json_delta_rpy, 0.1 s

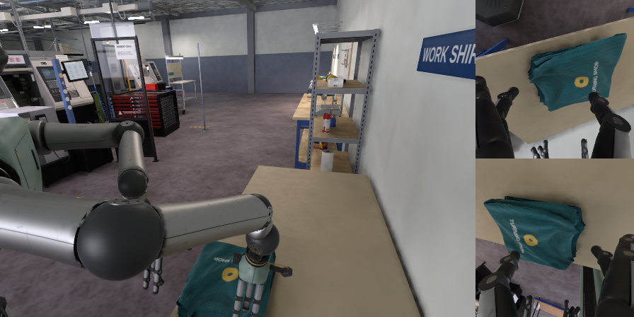R 585 -355 227, 5 35 -93, -64 -71 -30, 118, tips 0 -68 145, 23 100 131, 0 68 147, -23 102 129. L 432 -158 224, 33 -7 -94, 87 42 27, 116, tips 0 66 145, 23 -102 129, 0 -67 147, -23 -100 132. Base. Camera 290 -812 822, 48 80 -36, 85 -52 -3

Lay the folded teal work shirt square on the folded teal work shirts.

{"right": {"position": {"x": 4.8, "y": 2.0, "z": 7.7}, "rotation": {"roll": -0.1, "pitch": -0.7, "yaw": 0.0}, "grip": 1.00}, "left": {"position": {"x": 3.2, "y": 6.8, "z": 7.1}, "rotation": {"roll": 0.7, "pitch": -0.1, "yaw": 0.0}, "grip": 1.00}}
